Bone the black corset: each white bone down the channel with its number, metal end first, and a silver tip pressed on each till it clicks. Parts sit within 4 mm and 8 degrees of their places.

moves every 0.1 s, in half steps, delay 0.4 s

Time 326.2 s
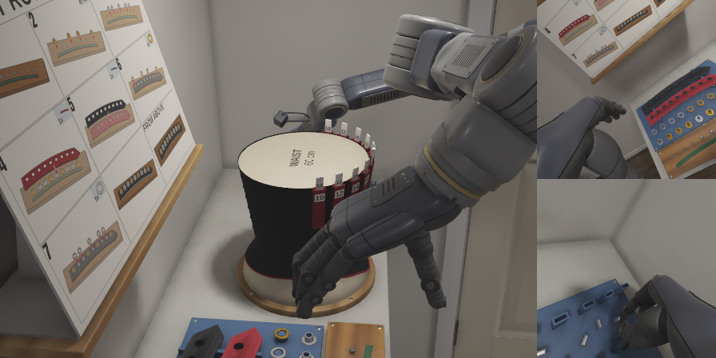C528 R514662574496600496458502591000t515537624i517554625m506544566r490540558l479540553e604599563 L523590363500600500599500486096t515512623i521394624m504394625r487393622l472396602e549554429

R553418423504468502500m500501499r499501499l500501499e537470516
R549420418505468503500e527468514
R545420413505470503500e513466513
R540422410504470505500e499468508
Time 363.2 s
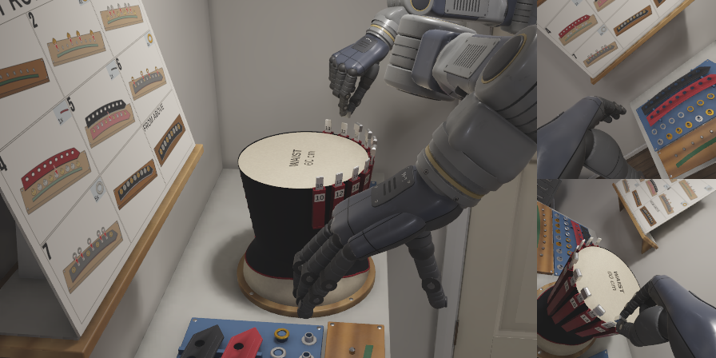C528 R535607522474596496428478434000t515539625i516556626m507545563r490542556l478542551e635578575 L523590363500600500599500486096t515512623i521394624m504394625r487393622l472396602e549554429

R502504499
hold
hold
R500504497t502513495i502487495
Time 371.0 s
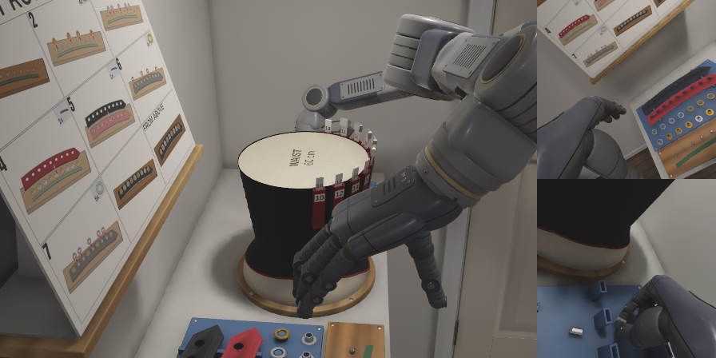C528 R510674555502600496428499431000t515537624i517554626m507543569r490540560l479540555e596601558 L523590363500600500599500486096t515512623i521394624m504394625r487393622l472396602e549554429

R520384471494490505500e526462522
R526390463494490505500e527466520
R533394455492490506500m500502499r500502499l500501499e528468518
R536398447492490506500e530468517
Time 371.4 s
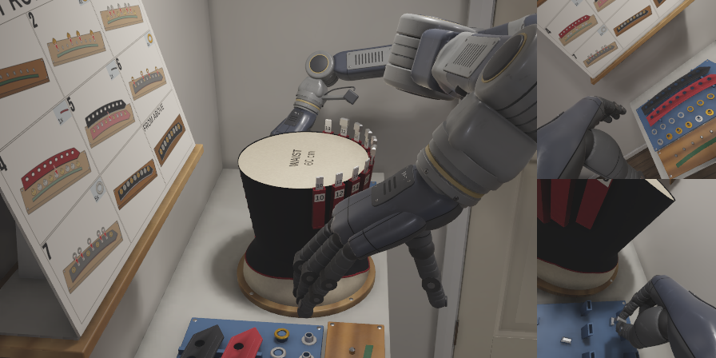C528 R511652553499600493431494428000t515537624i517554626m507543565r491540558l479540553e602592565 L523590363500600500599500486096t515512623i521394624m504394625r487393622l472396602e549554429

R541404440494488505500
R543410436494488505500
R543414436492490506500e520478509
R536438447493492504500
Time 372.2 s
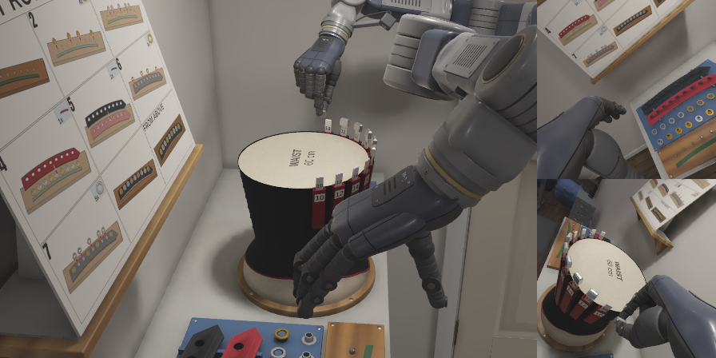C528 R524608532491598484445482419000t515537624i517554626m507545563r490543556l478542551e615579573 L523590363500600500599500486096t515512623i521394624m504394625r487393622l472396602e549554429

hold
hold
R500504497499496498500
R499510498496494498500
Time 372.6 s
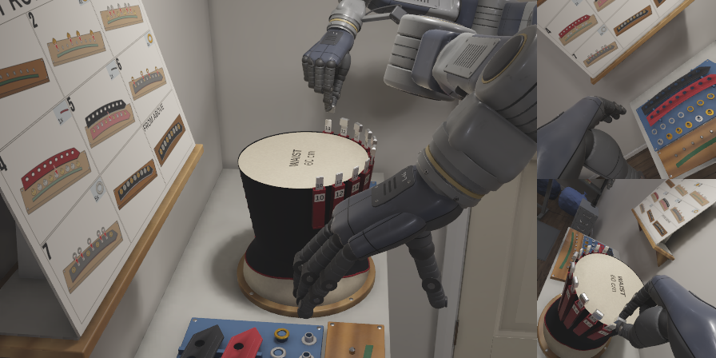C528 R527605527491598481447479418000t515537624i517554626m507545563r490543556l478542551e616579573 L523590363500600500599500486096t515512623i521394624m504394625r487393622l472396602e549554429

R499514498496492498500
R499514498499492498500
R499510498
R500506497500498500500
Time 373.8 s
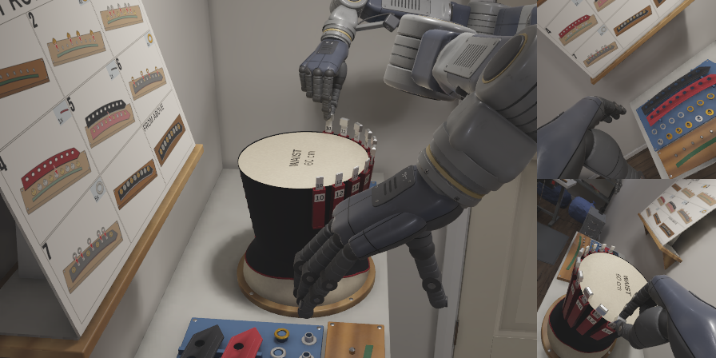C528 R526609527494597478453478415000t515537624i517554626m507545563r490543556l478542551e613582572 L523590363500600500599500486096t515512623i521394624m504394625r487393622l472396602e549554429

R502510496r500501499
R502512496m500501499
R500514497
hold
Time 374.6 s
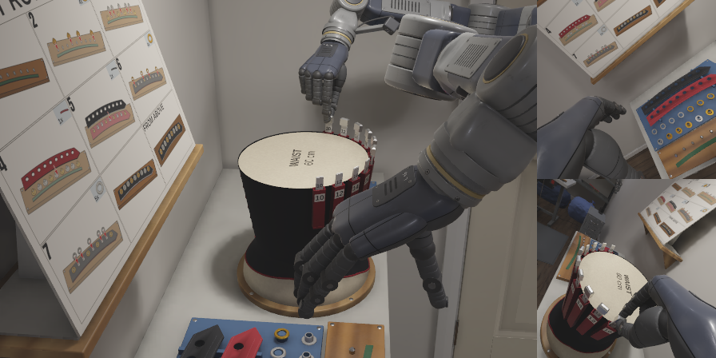C528 R526611527493597478453477415000t515539624i517555626m507545563r490543556l478542551e613583572 L523590363500600500599500486096t515512623i521394624m504394625r487393622l472396602e549554429

R502504499t504517494i503481492
R502498499t504515495i502483493e498490501
R502498499t504514495i503485494
Rt504513496i503486495
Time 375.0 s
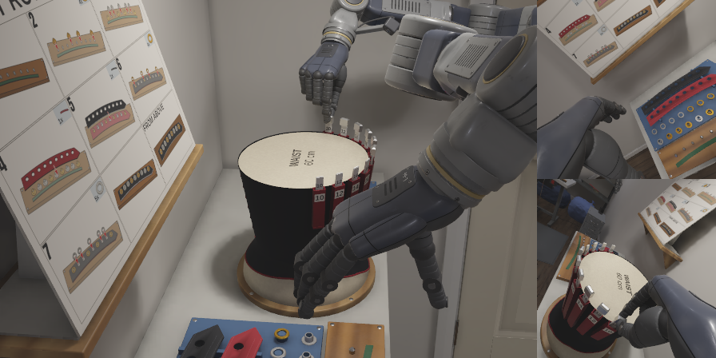C528 R526611527493597478453477415000t515539624i517555626m507545563r490543556l478542551e613584572 L523590363500600500599500486096t515512623i521394624m504394625r487393622l472396602e549554429

Rt503512496i502487495
hold
Rt502509497i501490496
Rt501503499i501497499
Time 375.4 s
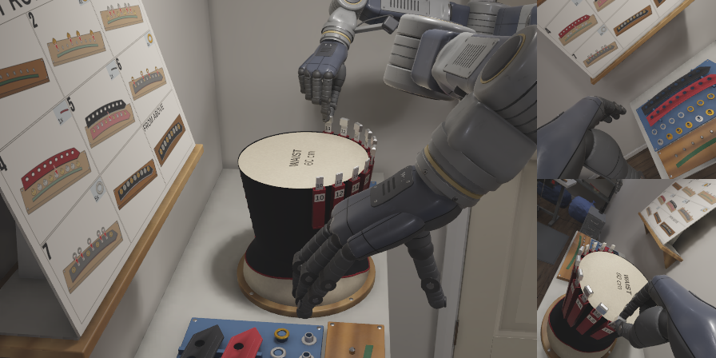C528 R526610527494597478453478415000t516538624i516554626m507545563r490543556l478542551e613582572 L523590363500600500599500486096t515512623i521394624m504394625r487393622l472396602e549554429

Rt500499500i501501500
Rt500498500i501502500
Rt500497500i500503500
Rt500496500i500504500
R503498497t500494500i499507500m500498503r500498504l500499504
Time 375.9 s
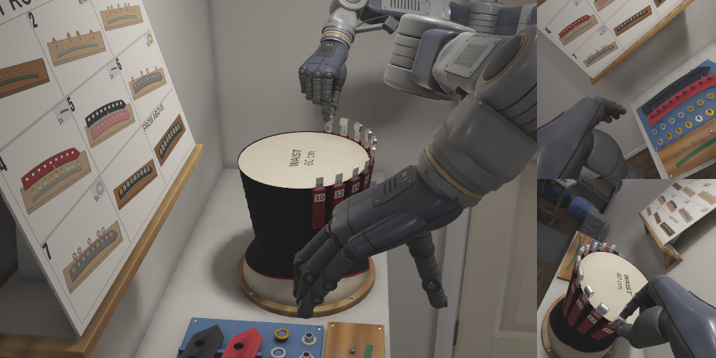C528 R526610527494597478453478415000t516537624i516555626m507545563r490543556l478542551e613582572 L523590363500600500599500486096t515512623i521394624m504394625r487393622l472396602e549554429

Rt500496500m500499504r500499503l500499503
Rt499498500m500499507r500498507l501498506
Ri499501500m500500504r500499504l500500503
R502496499r500500504l500500503
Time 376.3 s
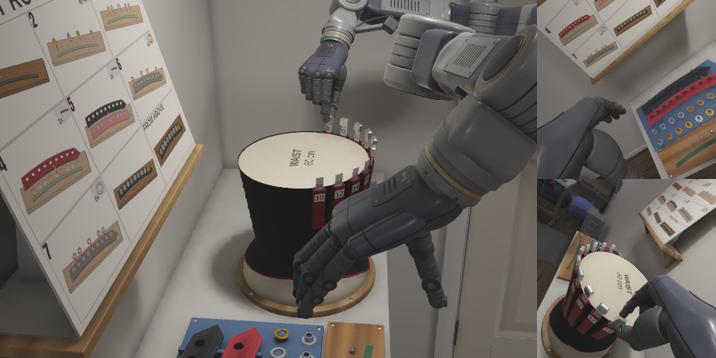C528 R526611527494597478453478415003t516534624i517558626m507545563r490543556l478542551e613582572 L523590363500600500599500486096t515512623i521394624m504394625r487393622l472396602e549554429

R503480500m499500502r500500502l500500502
R505464506r500500502
R503464523507504502500m500500502
R502480543514510504500t500501500i500497499m500500504r500499502l501499502
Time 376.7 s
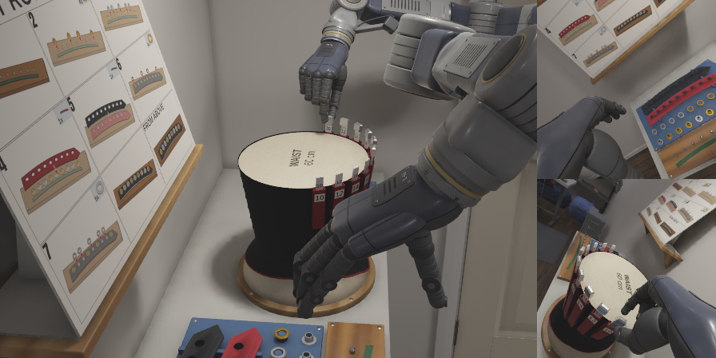C528 R526611527494597478453478415009t515530625i516564626m507544569r490541562l478540556e613582572 L523590363500600500599500486096t515512623i521394624m504394625r487393622l472396602e549554429

R499528552517510504500t501506499i501493498m500500502r500499501l501500501e519496505
R496576555515510506500t500501500i500498500m500500502r500499501e518520500
R492602553514508504500t500504499i500496499e515538496
R492608550514508504500t499499500i499502500m500500501e509542492
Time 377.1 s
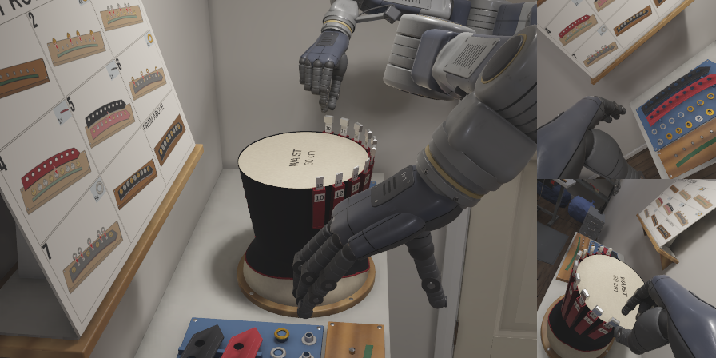C528 R526606528493598479452478415009t515530625i515564626m506544571r490541564l478540558e614579573 L523590363500600500599500486096t515512623i521394624m504394625r487393622l472396602e549554429

R494610544513508503500i500501500e510544490
R499610537513508503500e508546488
R503612529513508503500e509548485
R504614520513506503500e507546484
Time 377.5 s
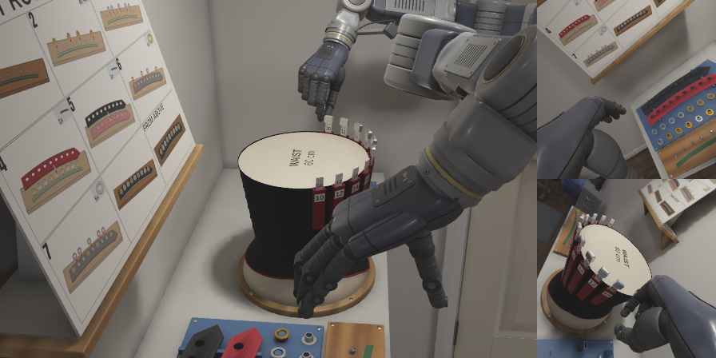C528 R525618542489599492446487417004t515533624i516560625m506543574r490540566l479540559e618583573 L523590363500600500599500486096t515512623i521394624m504394625r487393622l472396602e549554429

R506614511511506504500e506550479
R508608501510506502500e505550478
R511582494e503538482
R509552492504502502500e501524489
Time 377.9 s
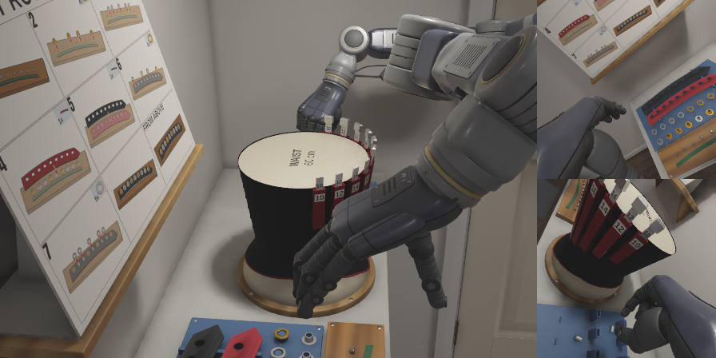C528 R524643551487599501441493419005t515533624i516561625m506544574r490540566l479540559e620593570 L523590363500600500599500486096t515512623i521394624m504394625r487393622l472396602e549554429

R505522496l500499500
hold
R502498499
hold
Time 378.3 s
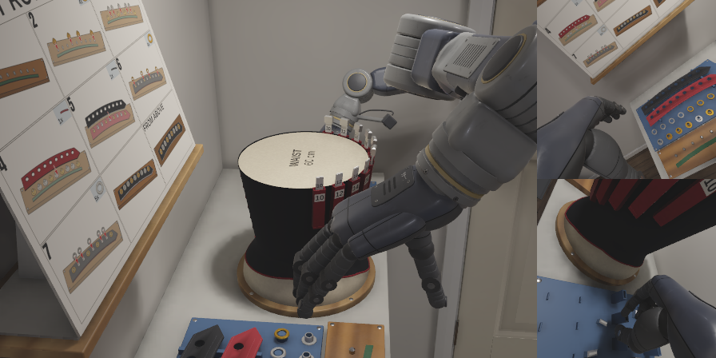C528 R525666553486599508439498421005t515533624i516561625m506544574r490540566l479540559e622603566 L523590363500600500599500486096t515512623i521394624m504394625r487393622l472396602e549554429

R500500497
R502512496500496500500
R503526495500494500500
R502530496500496500500
R502526496
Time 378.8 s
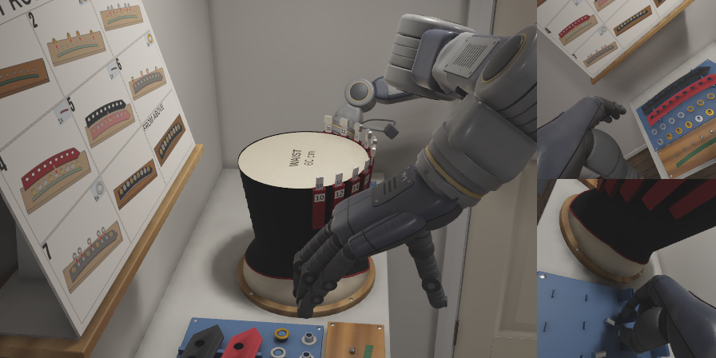C528 R526669552485598509438498421005t515533624i516561625m506544574r490540566l479539559e622604565 L523590363500600500599500486096t515512623i521394624m504394625r487393622l472396602e549554429

R502514499502498499500
hold
R502498499500500500500
hold
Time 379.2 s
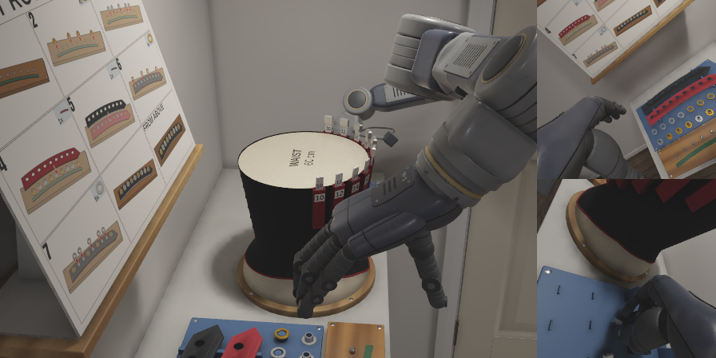C528 R526675552485599509440498420005t515533624i516561625m506544574r490540566l479539559e621606564 L523590363500600500599500486096t515512623i521394624m504394625r487393622l472396602e549554429

Rt500503500i500497500
Rt500504500
Rt500504500i500496500
Rt500504500i500496500
Rt500504500i500496500
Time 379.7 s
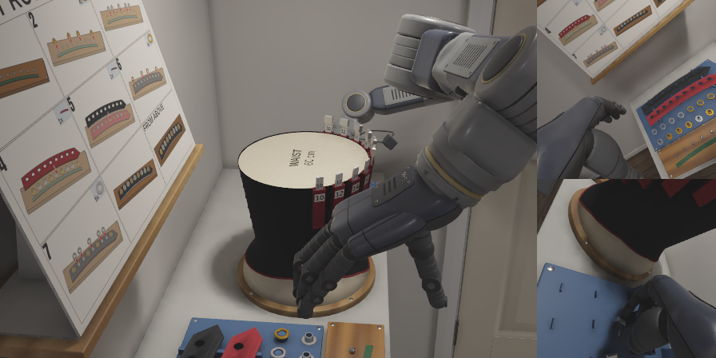C528 R526676552486599509441498419005t515533624i516561625m506544574r490540566l479539559e620607563 L523590363500600500599500486096t515512623i521394624m504394625r487393622l472396602e549554429

Rt501500500i500499500
Rt501504498i501496498m500500499r500500499
Rt501508497i501492497m500500497r500500497l500500498
Rt501510497i502491497l501500497
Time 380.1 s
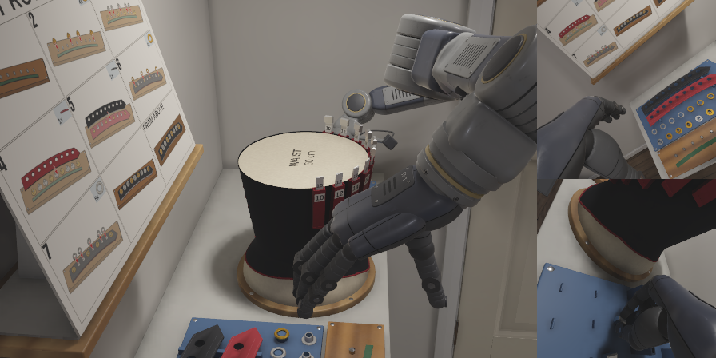C528 R526676552486599509441498419000t515536624i516557625m506544574r490540566l479539559e620607563 L523590363500600500599500486096t515512623i521394624m504394625r487393622l472396602e549554429

Rm500500497r500500497
R503496497m500500497r500500497l501501497
R503478497m500500497r500500497
R502452499500498500500m500500497r500500497l500500498
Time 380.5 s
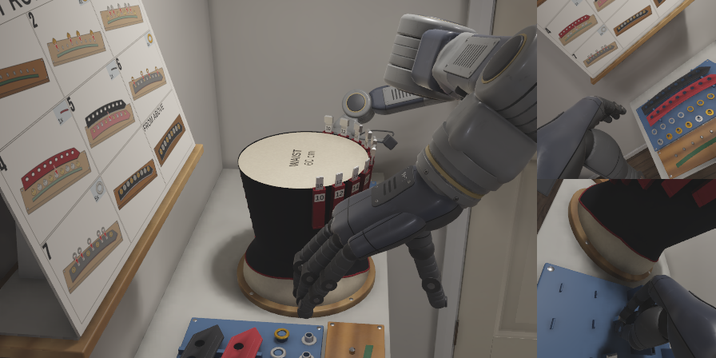C528 R526676552486599509441498419000t515537624i516556625m506544573r490540565l479539559e620607563 L523590363500600500599500486096t515512623i521394624m504394625r487393622l472396602e549554429

R502416499500492500500m500500497r500500497l500500498e499458524
R502386496502488499500e499442530
R502374493502486499500m500500497r499501498l500501498e493436529
R500372487502486499500e489436525
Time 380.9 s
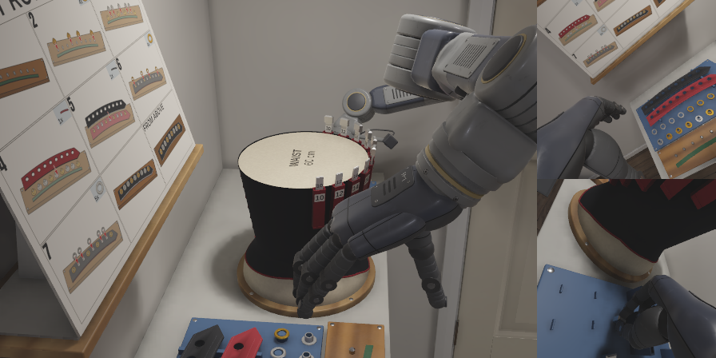C528 R526674551485599509441498419000t515538624i517556625m506544569r491540561l479539555e621607563 L523590363500600500599500486096t515512623i521394624m504394625r487393622l472396602e549554429

R500372482500484500500e482436520
R498372476500482500500m500501498r500501499l500501499e476438515
R499374467502482499500e469440510
R498378457502482499500e467436507
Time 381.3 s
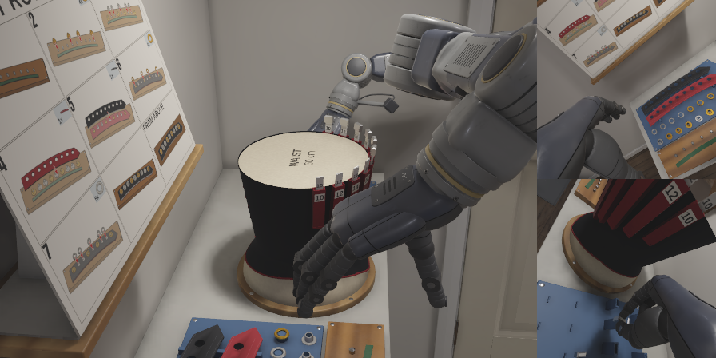C528 R526652551485599508447499415000t515538624i517556625m506544566r490540558l479540553e621596569 L523590363500600500599500486096t515512623i521394624m504394625r487393622l472396602e549554429

R497384443502480499500r500502499l500501499e460434502
R496394429502478499500e451442494
R494410411503478500500e446454488
R493430397501478502500e442460483
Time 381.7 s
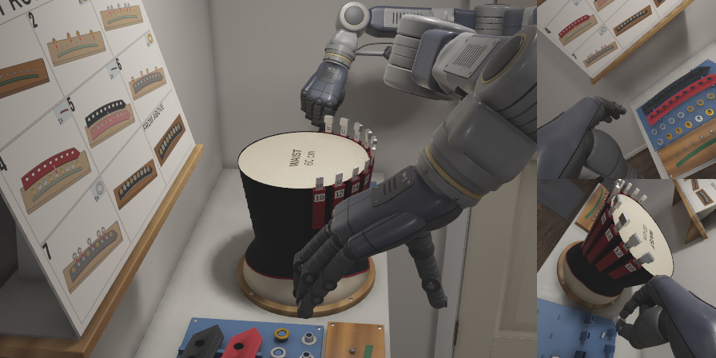C528 R525625546484598508459500409000t515538624i517556625m506545563r490541557l478541552e617582573 L523590363500600500599500486096t515512623i521394624m504394625r487393622l472396602e549554429

R491456385500480500500e437472477
R491478375502480499500e432482471
R491500373503482500500e430488465
R491510373501482502500e431492461
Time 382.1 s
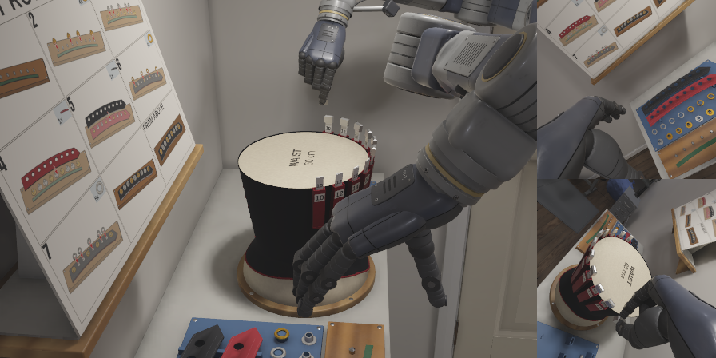C528 R524602531484598507474502404000t515538624i517556625m506545563r490543556l478542551e608569572 L523590363500600500599500486096t515512623i521394624m504394625r487393622l472396602e549554429

R491514373500482500500e427496452
R493516371500484500500e426496445
R492518374501484502500e428498438
R493518384501484502500e434504435
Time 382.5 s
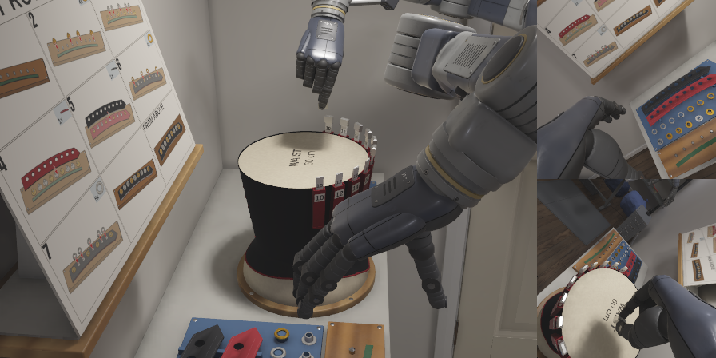C528 R522596505483598506488504401000t515538624i517556625m506545563r490543556l478542551e594564566 L523590363500600500599500486096t515512623i521394624m504394625r487393622l472396602e549554429

R495524419500488500500e455510452
R498526460498494501500
R501518489
R503504500498498501500
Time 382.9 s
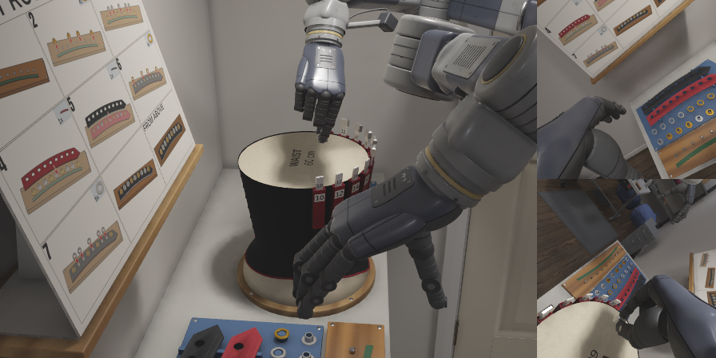C528 R519600477482598505501505400000t515538624i517556625m506545563r490543556l478542551e578563554 L523590363500600500599500486096t515512623i521394624m504394625r487393622l472396602e549554429

hold
R503498500500500500500
hold
hold
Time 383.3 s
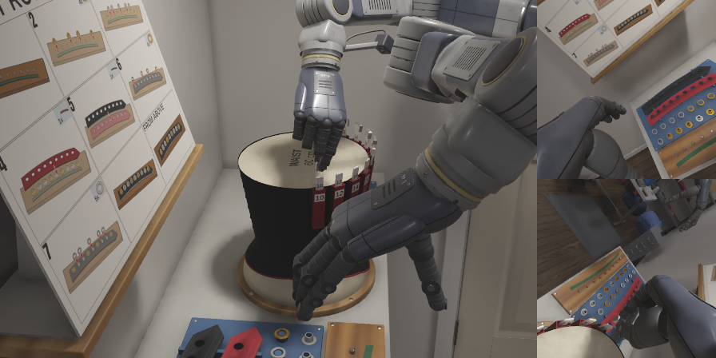C528 R518605466482598504507505400000t515538624i517556625m506545563r490543556l478542551e572564547 L523590363500600500599500486096t515512623i521394624m504394625r487393622l472396602e549555429

R501504502498500501500
R499510506496500501500
R498514507494500499500
R499514506494500499500
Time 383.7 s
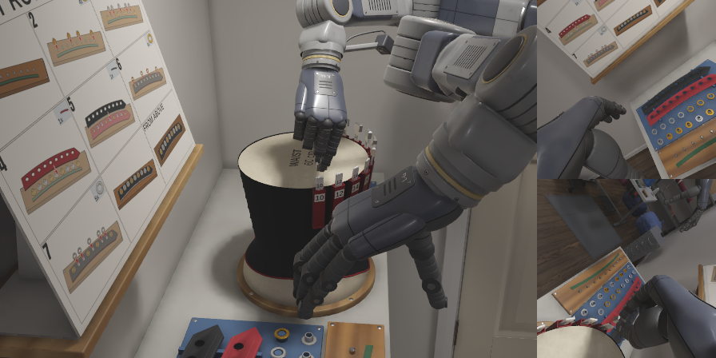C528 R518605466482598503508505400000t515538624i517556625m506545563r490543556l478542551e572565547 L523590363500600500599500486096t515512623i521394624m504394625r487393622l472396602e549555429

R501510504
R503506503
R503506500
R503504500
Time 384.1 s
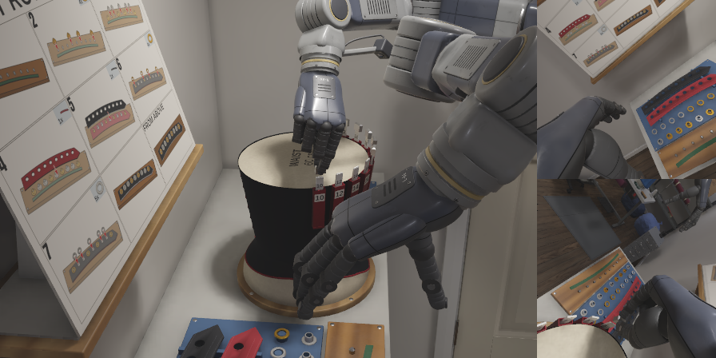C528 R518607466482598501508502400000t515538624i517556625m506545563r490543556l478542551e572567548 L523590363500600500599500486096t515512623i521394624m504394625r487393622l472396602e549555429

Rt502508498
R501502502
hold
hold
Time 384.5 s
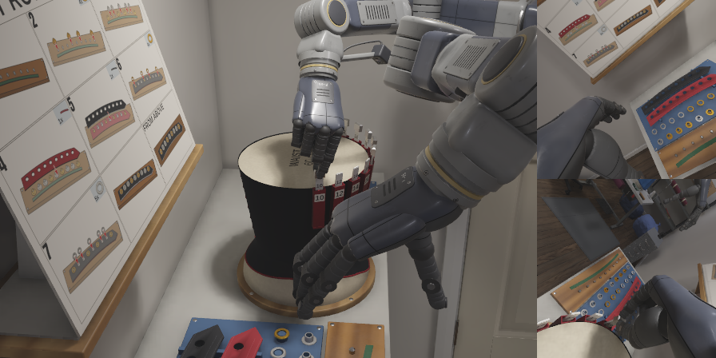C528 R518609467482598500508501400000t515538624i517556625m506545563r490543556l478542551e573569549 L523590363500600500599500486096t515512623i521394624m504394625r487393622l472396602e549555429

R503504500t502511496i501489496
R503506500t503518493i502482492m500500501l500500501
R503508500t503520491i503479490
R501510502t503521491m500500499
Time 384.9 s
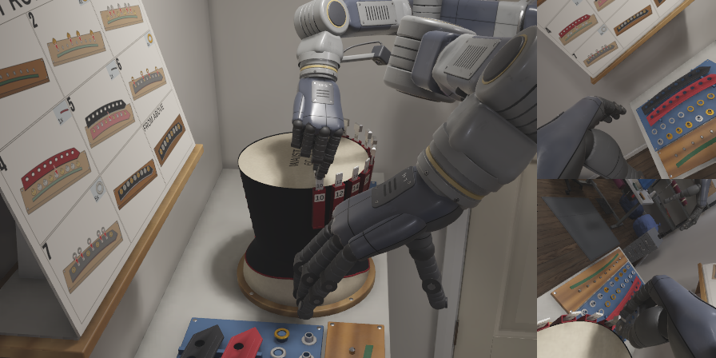C528 R518609467482598500508501400000t516538624i517556625m506545563r490543556l478542551e573569549 L523590363500600500599500486096t515512623i521394624m504394625r487393622l472396602e549555429

R501514502m500500499l501500500
R501514502i503478490
R503512503t504520492
hold
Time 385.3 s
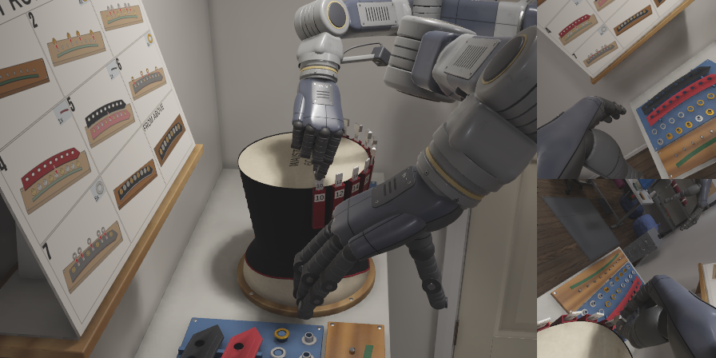C528 R518610467482598499508501400000t515539624i516555625m507545564r490543556l478542551e573570549 L523590363500600500599500486096t515512623i521394624m504394625r487393622l472396602e549555429

hold
R501504502t505518493i504481492
R500500500t505515494i503483493
R502500499t505513495i503485494
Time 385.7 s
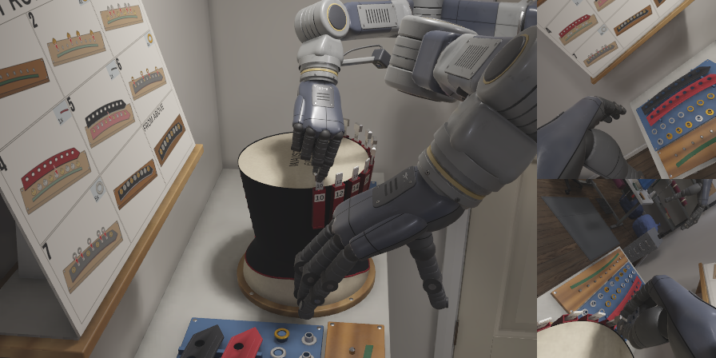C528 R518611467482598499508501400000t514539623i516555625m507545563r490543556l478542551e573571549 L523590363500600500599500486096t515512623i521394624m504394625r487393622l472396602e549555429

R503500500t504512496i502487495
Rt504511497i502488496
Rt503510497
Ri502489496
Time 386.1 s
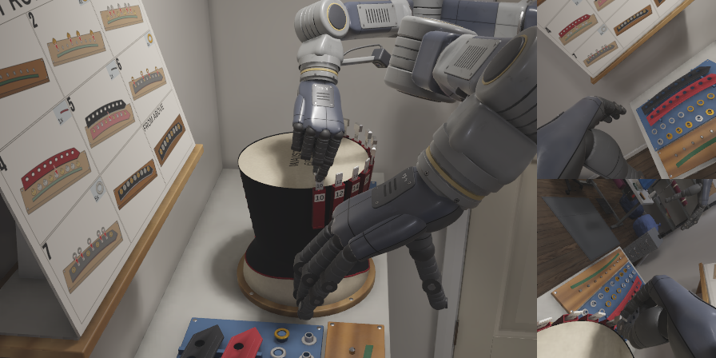C528 R518610467482598499508501400000t515539623i516555625m507545563r490543556l478542551e573570549 L523590363500600500599500486096t515512623i521394624m504394625r487393622l472396602e549555429

Rt502508498i501492497
Rt501503499i501497499
Rt500499500i500501500
Rt500498500i500502500
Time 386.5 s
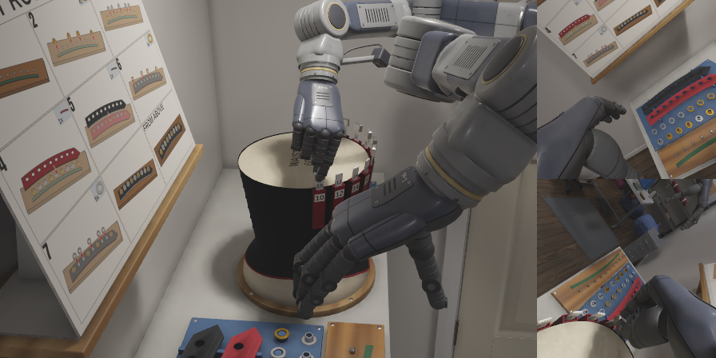C528 R518610467482598500508501400000t516538624i516555625m507545563r490543556l478542551e573570549 L523590363500600500599500486096t515512623i521394624m504394625r487393622l472396602e549555429

Rt500497500i499503500
Rt500496500i499504500
Rt500495500i499505500m500499505r500499502l500498502
Rm500499504r500498506l500499502
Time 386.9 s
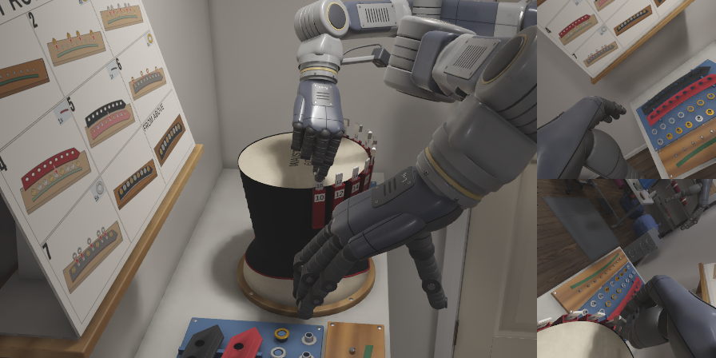C528 R518610467482598500508501400000t515537624i516556626m507545563r490543556l478542551e573570549 L523590363500600500599500486096t515512623i521394624m504394625r487393622l472396602e549555429

Ri500503500m500499507r500499504l501498505
Rt500499500r500499503l500499504
R502496499m500501504r500500502
R503478497m500501503l500500502e499486498
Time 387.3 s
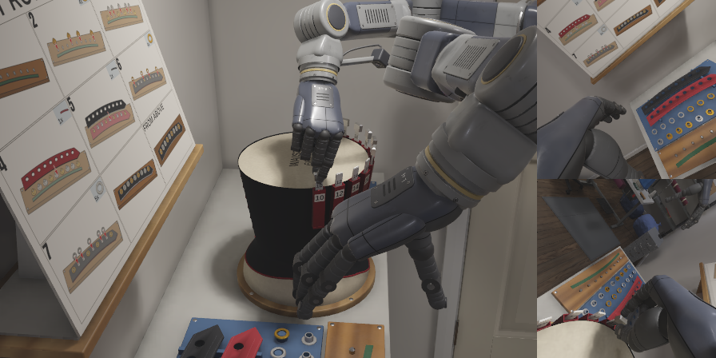C528 R518611467482598500508501400004t515534624i516560625m507545563r490543556l478542551e573570549 L523590363500600500599500486096t515512623i521394624m504394625r487393622l472396602e549555429

R503460500r500500502e497474500
R500464534500506503500m499500502r500500502l501500502e515482519
R497478575500512503500t500503500i500497500m499499502r500499503l501499502e537498539
R492494607500516503500t500504499i500496499m500499501e553508552
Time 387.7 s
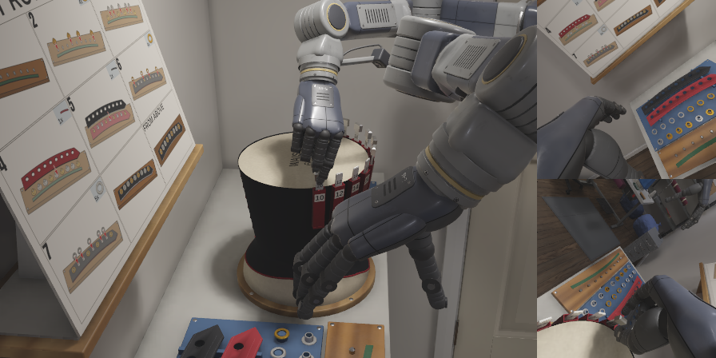C528 R518610467482598500508501400008t515531624i516564625m507544570r490541562l478540556e573570549 L523590363500600500599500486096t515512623i521394624m504394625r487393622l472396602e549555429

R492510623501518504500t500502500i500497500m500500501l500500501e558514551
R491518627501518504500t500503499i500497499e563520549
R491518624501518504500t500500501i500500501e559522540
R490518623501518504500t500502499i500497499e552514532
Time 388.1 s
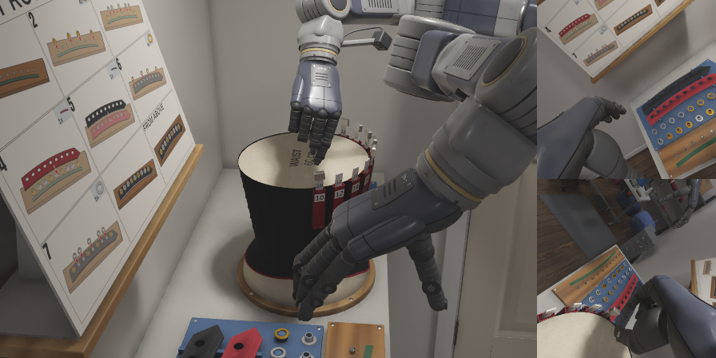C528 R517604475481598501503501400007t515531624i516563626m506544573r490541564l479539559e577567553 L523590363500600500599500486096t515512623i521394624m504394625r487393622l472396602e549554429

R490520623501518504500t500498500i500501500e547514526
R491522624503518503500t500499500i500501500e542518520
R491526621503518503500e536516515
R491536619501520504500e530518511
